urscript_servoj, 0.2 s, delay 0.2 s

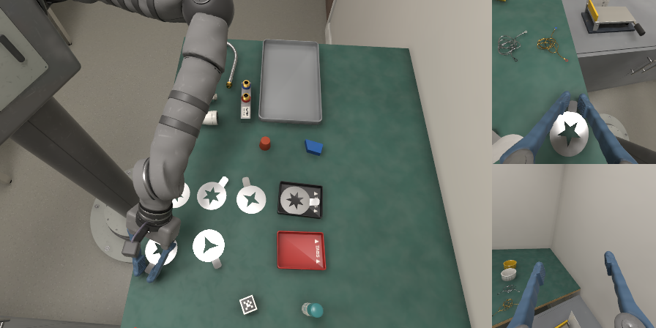R joints -15 57 74 139 -141 86 -26, 396 -538 440, 98 -17 -7, -13 -90 41, 124. L joints 92 14 -111 96 -97 35 -12, 493 -161 24, 7 -63 -78, -99 -11 0, 16. Camera 714 -104 716, -21 37 -91, 87 49 0
servoj([-0.2628, 0.9978, 1.2893, 2.4333, -2.4592, 1.5054, -0.4624]) # right
rq_move(0) # right
servoj([1.5974, 0.2390, -1.9343, 1.6752, -1.7004, 0.6177, -0.2171]) # left
rq_move(221) # left

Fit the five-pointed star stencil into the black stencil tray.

servoj([1.6947, 0.3331, -1.9394, 1.7589, -1.8320, 0.6451, 0.0639]) # left
rq_move(233) # left
